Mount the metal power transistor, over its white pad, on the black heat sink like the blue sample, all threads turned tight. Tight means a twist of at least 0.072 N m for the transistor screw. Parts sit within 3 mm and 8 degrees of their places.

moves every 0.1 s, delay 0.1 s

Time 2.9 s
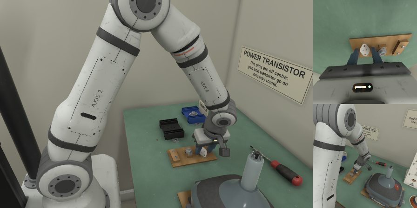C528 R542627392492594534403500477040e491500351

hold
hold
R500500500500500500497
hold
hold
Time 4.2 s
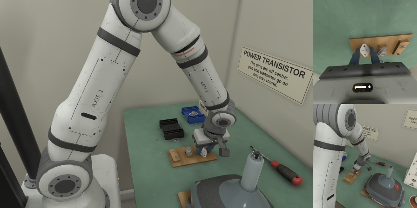C528 R542627393492593535403500477030e492500351

hold
R500495500
R500489500500499500500
R496480504498494499500
R490474511497486499500
R482475521494474497500
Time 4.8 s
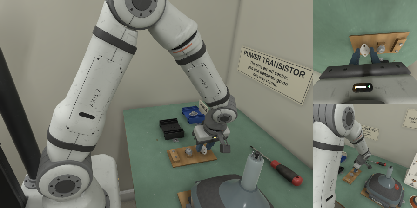C528 R541623393491594533403500474030e488498351

R476480529492463496500
R473488535492457495500
R473495537493454493500
R474499537494454492500
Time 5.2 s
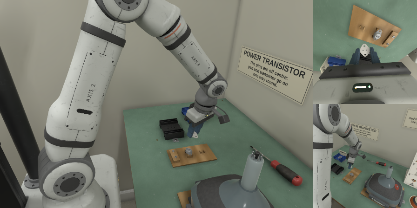C528 R531614405484597517428500430030e481496357

R474501537496454491500
R476503537498456491500
R478506535499459491500
R483514527500469493500
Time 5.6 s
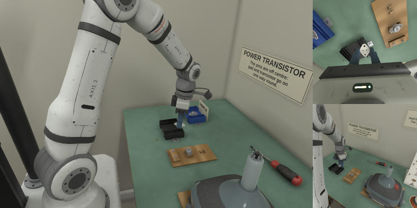C528 R520614421492600501490500401030e475497367

R489521518501481496500
R496520508501491498500
R499513502
R500506499
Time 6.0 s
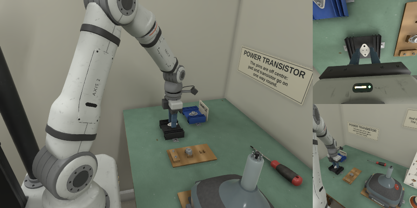C528 R515622430500600500523500403030e474500374

R500502500
hold
R500499500500500500500
hold
hold
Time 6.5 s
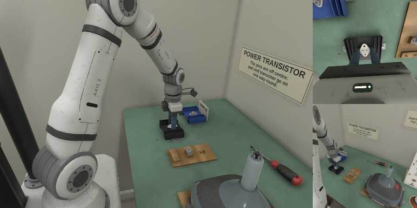C528 R515623430500600500523500403030e475500375

R499501500
R498503501
R497504501
R498503501
R499503501
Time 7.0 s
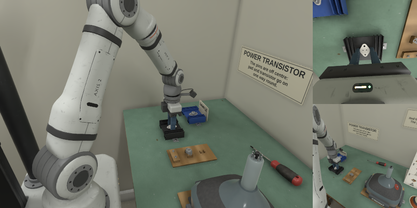C528 R514625430500600500523500403030e475501375

R499503501
R500502500
R500501499
R500501500
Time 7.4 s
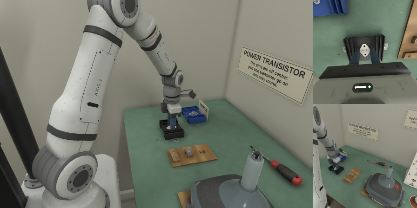C528 R514626430500600500523500403030e475501376

R500501500
hold
hold
R500500500500500500507
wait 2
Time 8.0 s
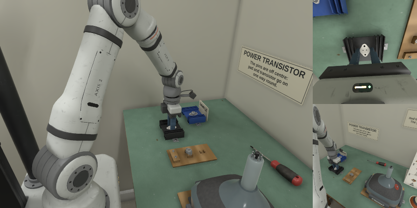C528 R514626430500600500523500403030e475501376

hold
R500499500
R500495500
R500489499500499500497
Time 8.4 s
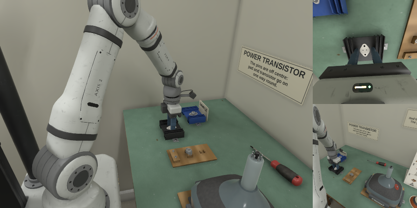C528 R514626430500600500523500403037e475501376

R502481494500493500500
R505477486500485500500
R509482475500473500497
R512489466500463500500
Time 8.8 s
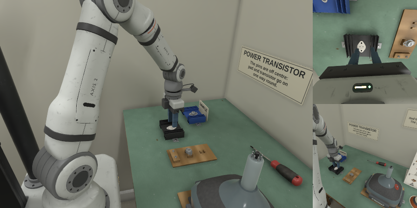C528 R515618426500600500538500408032e473498371

R514495462499457501497
R514499460499454501500
R514501460500454500500
R514500460500454500500
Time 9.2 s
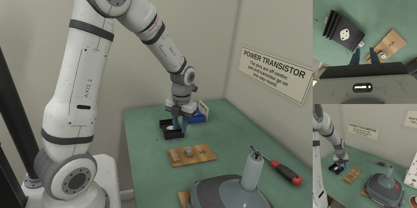C528 R522616409500600500586500450029e473495362

R514499462500455500500
R513500465499459500500
R509503474499470500500
R505506484500481500500
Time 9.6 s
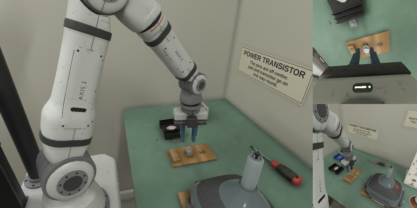C528 R528616394500600500600500509029e473493354

R503508493500491500500
R501507498
R500505500
hold
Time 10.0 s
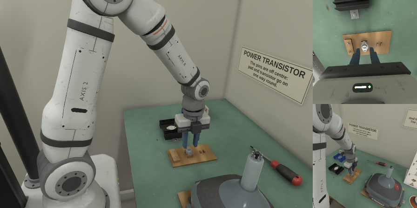C528 R529619391500600500598500521029e475493354

hold
hold
R500502501
R499506501
R499510501
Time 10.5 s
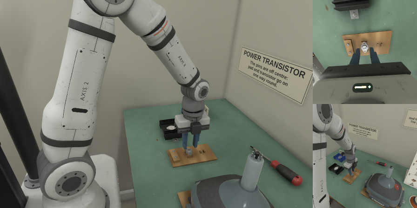C528 R529620391500600500598500521029e475494354

R499512501
R500509501
R500505500
R500502500
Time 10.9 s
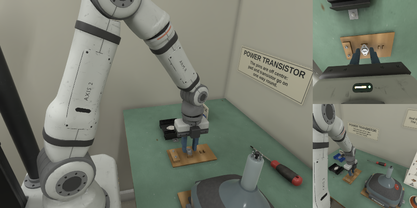C528 R528624391500600500598500521029e478495356

hold
R500500500
R500500500500500499496
hold
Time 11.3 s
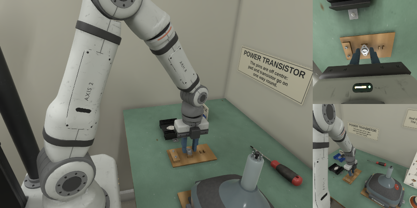C528 R528625391500600500598500521029e478495357

R500499500500500500500
R500499500500500500496
R500500500500500500496
R500500500500500500496
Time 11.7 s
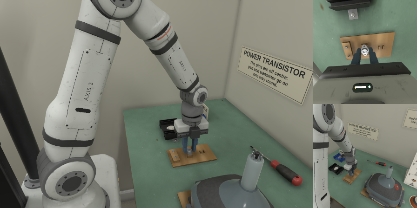C528 R528625391500600500598500521021e478495357

R500500500500500500496
R500500500500500500496
hold
R500500500500500500496
R500500500500500500496
R500500500500500500505
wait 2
R500496500
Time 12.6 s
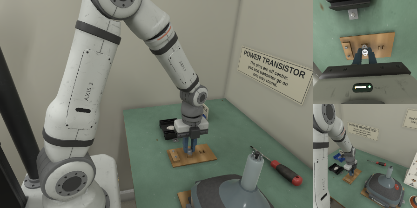C528 R528625391500600500598500521018e478495357

R500491500
R500484499
R499479500500501500500
R498479505500507500500
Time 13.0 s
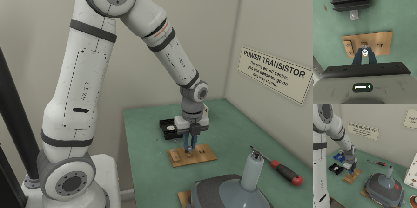C528 R528620391500600500598499521018e476494355

R496482513500514500500
R492489523500526500500
R488495532500537500500
R487499538500543500500
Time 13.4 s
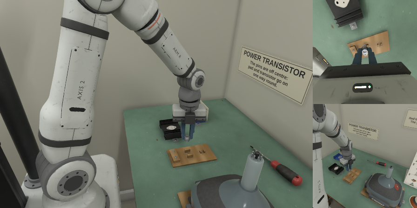C528 R526613398501600500600499491018e471492354

R487500539500545500500
R486500539500546500500
R486500540501546500500
R486502539501545500500
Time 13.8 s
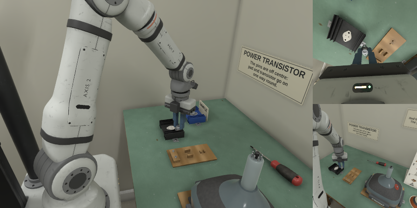C528 R519613416500600499572499431018e471494362

R488505535500542500500
R491511526500532500500
R494516517501520500500
R497515508501510500500
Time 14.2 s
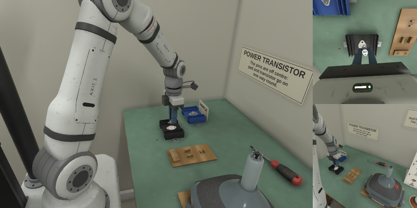C528 R514617429500600499527499404018e472498371

R499511502
hold
hold
hold
